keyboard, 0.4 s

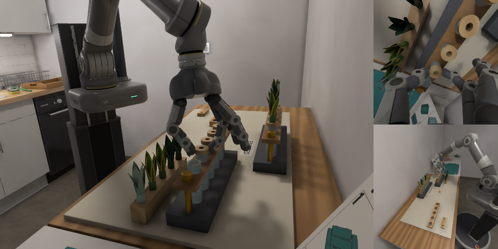R 21 230 560, 6 99 -13, 99 -4 13, 25, tips 0 -25 175, 30 95 176, 0 23 177, -30 94 176. Camera 380, -2 30 95, 100 5 0

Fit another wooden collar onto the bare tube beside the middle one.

> r1 w1 x1 thumb 0 -19 7 middle 0 30 12
